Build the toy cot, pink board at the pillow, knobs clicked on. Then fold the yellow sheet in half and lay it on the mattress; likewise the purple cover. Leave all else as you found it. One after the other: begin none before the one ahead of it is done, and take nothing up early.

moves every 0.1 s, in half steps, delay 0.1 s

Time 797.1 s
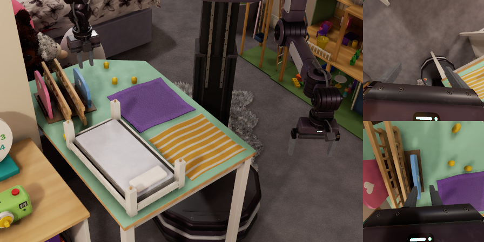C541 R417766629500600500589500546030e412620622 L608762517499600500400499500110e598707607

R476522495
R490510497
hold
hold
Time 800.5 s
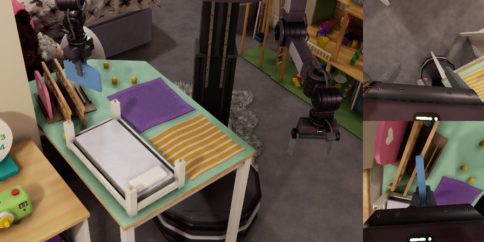C541 R418759609502600501548498588011e413615621 L608762517499600500400499500110e598707607

R514488462498464499500
R514490462499464497500
R516490463499466497500
R517490461500466500500
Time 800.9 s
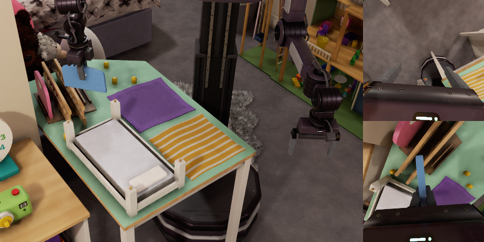C541 R421757602503600501525498597011e413615620 L608762517499600500400499500110e598707607

R515492461500466500500
R514494462499466497500
R514492462499466497500
R514492462500464500500
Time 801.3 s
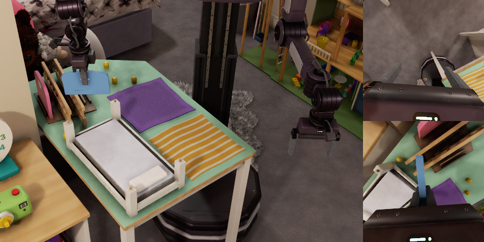C541 R424756593504600502499498600011e413616619 L608762517499600500400499500110e598707607

R516494463500464500500
R516494463498466499500
R514494462499466497500
R516496463499466497500
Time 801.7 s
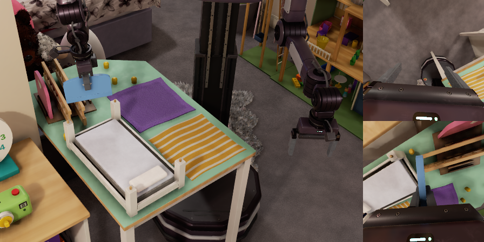C541 R427755583505600503469499595011e412619617 L608762517499600500400499500110e598707607

R515496465500466500500
R515496465500466500500
R512496466499468497500
R510496476499476497500
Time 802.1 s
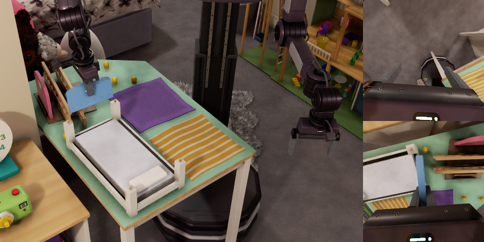C541 R430754576505600504448499585011e411624615 L608762517499600500400499500110e598707607

R508498484500484500500
R505498494
hold
hold
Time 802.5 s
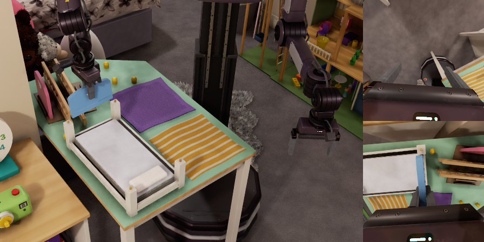C541 R431754571505600505437499578011e411627613 L608762517499600500400499500110e598707607

hold
R503508504
R503518504
R502522501
R500518500499498502500
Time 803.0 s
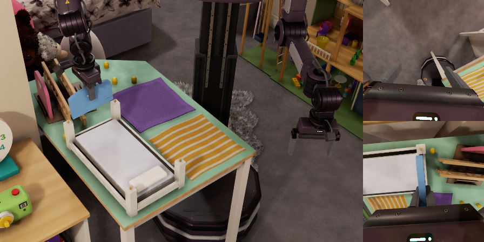C541 R431756572505600505437499578011e411629612 L608762517499600500400499500110e598707607

R500510500
R498502499
R498500499
R498498499
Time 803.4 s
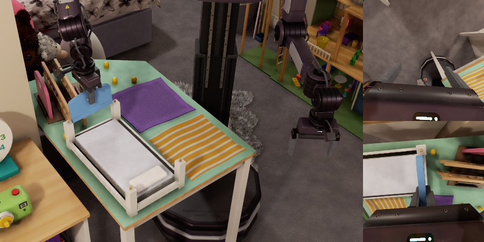C541 R431760571504600505436499577011e411631611 L608762517499600500400499500110e598707607

R500502500496500503500
R502506501495502506500
R503510504494500508500
R504512506494500508500
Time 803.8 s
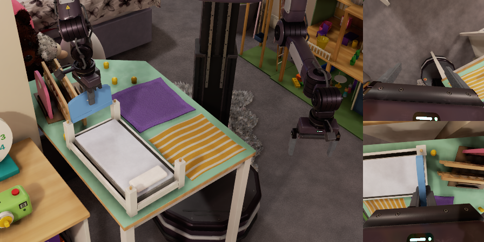C541 R431760571503600503436499577011e411631611 L608762517499600500400499500110e598707607

R504520504
R505528503
R503540504
R503548504
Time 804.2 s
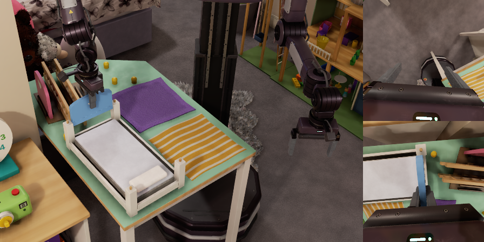C541 R431764571499600500437499577011e411634610 L608762517499600500400499500110e598707607

R503550504
R502548501
R501542503
R501536503
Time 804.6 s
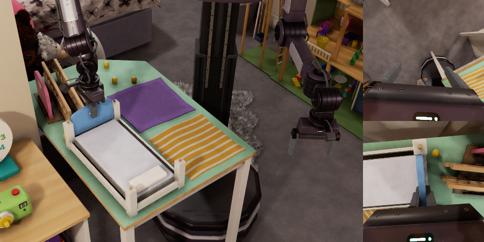C541 R431775572499600501437499577011e412644607 L608762517499600500400499500110e598707607

R501526503
R502518501
R504510502
hold
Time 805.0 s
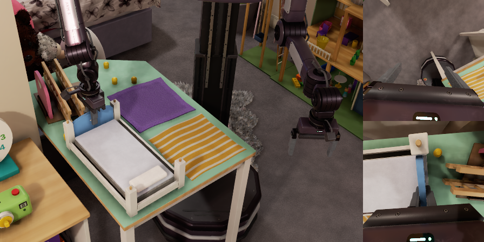C541 R431783572499600500437499577011e413649606 L608762517499600500400499500110e598707607

hold
hold
R503502504500500500519
R503500504
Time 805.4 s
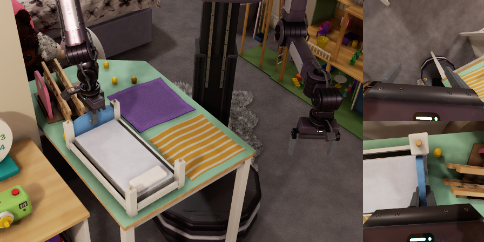C541 R431783572499600501437499577011e413649606 L608762517499600500400499500110e598707607

hold
hold
hold
hold
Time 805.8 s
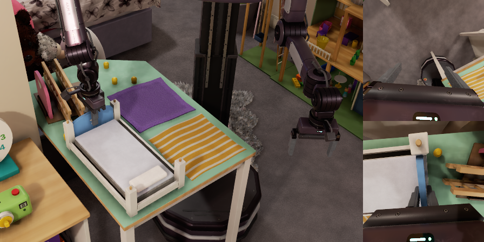C541 R431783572499600501437499577017e413649606 L608762517499600500400499500110e598707607

hold
hold
hold
hold
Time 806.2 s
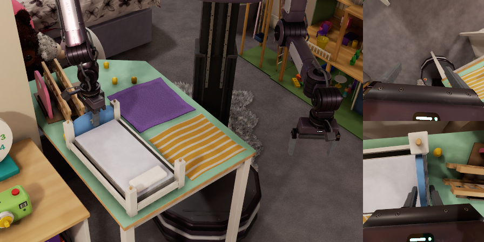C541 R431784572499600501437499577030e413649606 L608762517499600500400499500110e598707607

hold
hold
hold
R502478501
